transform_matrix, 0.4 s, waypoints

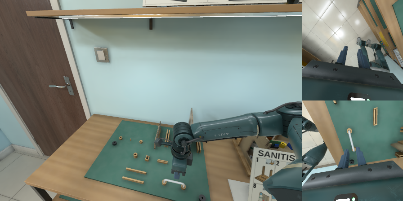R 354 -259 106, -1 -1 -100, 80 -60 0, 22. L 308 350 376, 0 0 -100, 0 -100 0, 31. Base. Head -24 30. Camera 112 -37 620, 79 -35 -50, -41 -91 0
right matrix: 0.601 0.799 -0.010 0.354 0.799 -0.601 -0.009 -0.259 -0.013 -0.002 -1.000 0.106; gripper: 0.022
left matrix: 1.000 0.001 0.001 0.308 0.001 -1.000 0.005 0.350 0.001 -0.005 -1.000 0.376; gripper: 0.031
base: 0.000 0.000 0.000
head: -0.419 0.524

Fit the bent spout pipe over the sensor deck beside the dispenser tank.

right matrix: 0.601 0.800 -0.005 0.354 0.800 -0.601 -0.006 -0.254 -0.008 0.000 -1.000 0.064
head: -0.417 0.527
